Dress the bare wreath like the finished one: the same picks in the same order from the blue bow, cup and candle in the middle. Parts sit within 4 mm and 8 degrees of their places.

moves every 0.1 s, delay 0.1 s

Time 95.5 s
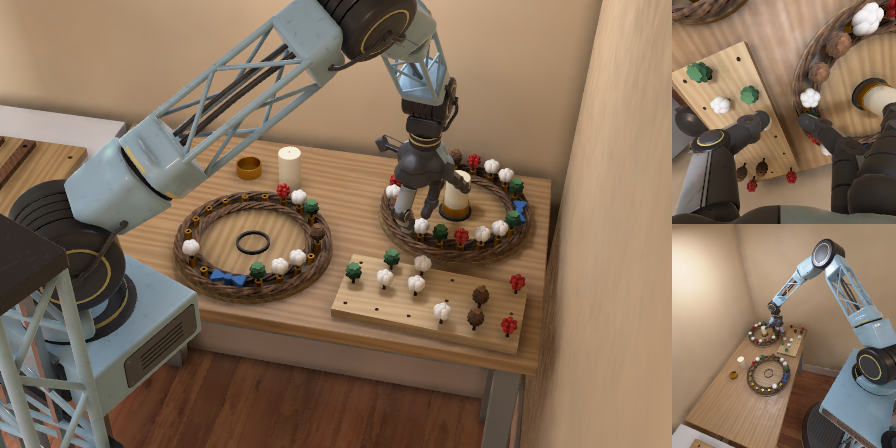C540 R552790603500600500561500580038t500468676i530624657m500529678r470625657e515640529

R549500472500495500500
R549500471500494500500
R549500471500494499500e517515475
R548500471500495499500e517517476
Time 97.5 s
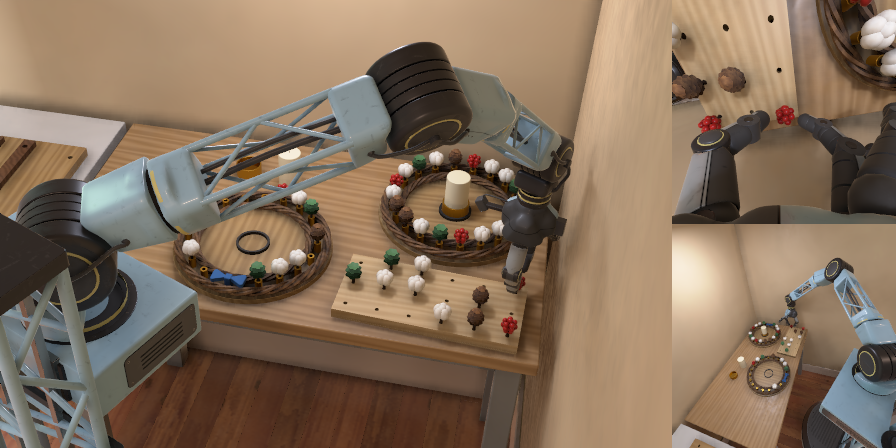C540 R597803577499600500546500589038t500468676i530624657m500529678r470625657e534663509

hold
hold
hold
R500501501t500504500m500497500
R500502501t500505500m500496500
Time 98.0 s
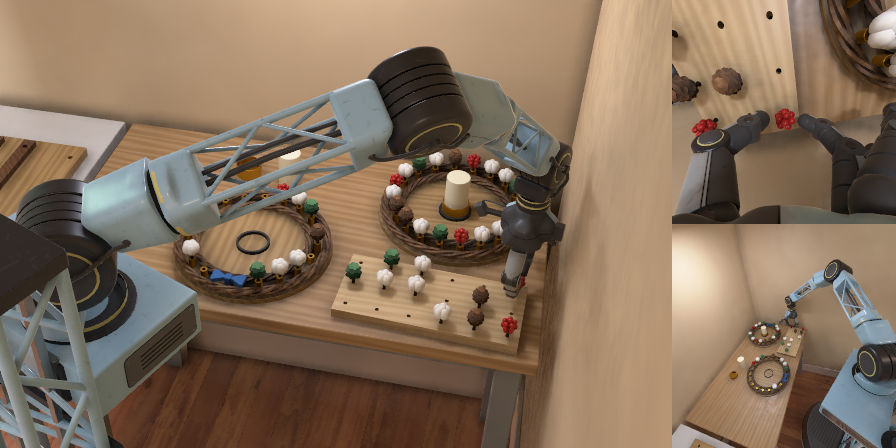C540 R597804577500600500546500589038t500468676i530624657m500529678r470625657e535665509

Rt500505500m500496500
Rt500505500m500496500
Rt500505500m500496500
R499499500t500505500m500496500
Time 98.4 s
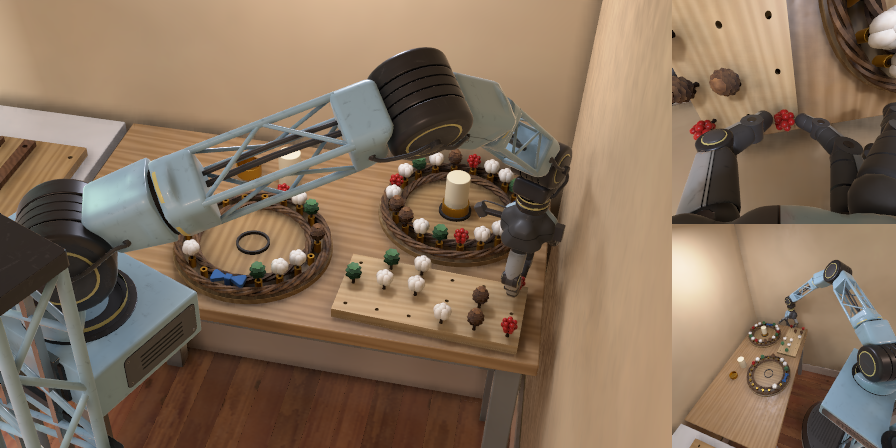C540 R597805577500600500546500589029t500473676i530624657m500525678r470625657e535666510

R500492500t500503499m500495499
R499483500t500511496i500496503m500482493r500497503
R496472501t500519492i500494505m500470487r500493506
R490465503t500522490i500492506m500467484r500492507
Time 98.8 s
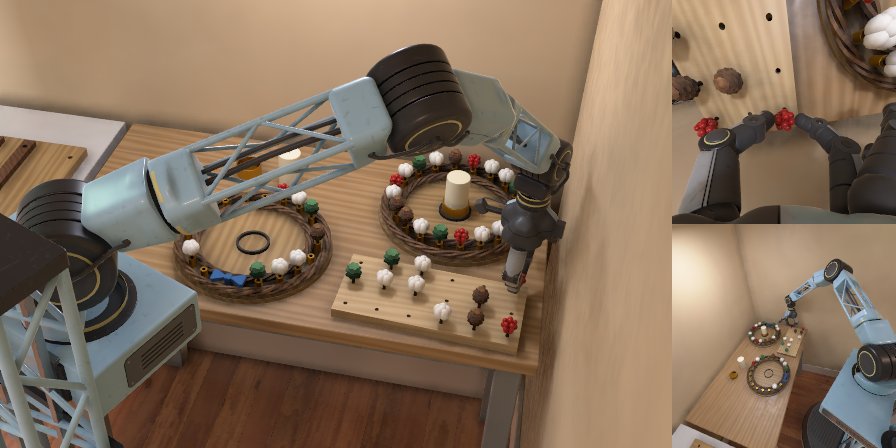C540 R597802577500600500546500589025t500476676i530624657m500524678r470625657e534664509

R475465506t500522491i500492506m500466485r500492506
R461470510i500492506r500492506e483463499
R451481512i500492505r500492506e482466503
R447490513i500492505r500492505e483471507
